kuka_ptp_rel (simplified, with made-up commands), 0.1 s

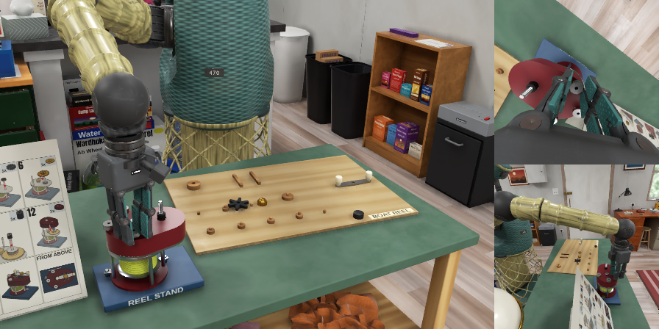R joints 110 12 46 52 -49 -74 -14, 994 -120 155, 0 0 -100, 64 -76 0, 24. Torso joints 550. Camera 1755 49 631, -91 3 -42, 3 100 2

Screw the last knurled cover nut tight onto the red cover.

PTP_REL {A1 -0.86, A2 0.64, A3 2.30, A4 -0.05, A5 -2.27, A6 -0.74, A7 -10.72}
SET_torso({t1 1.6})
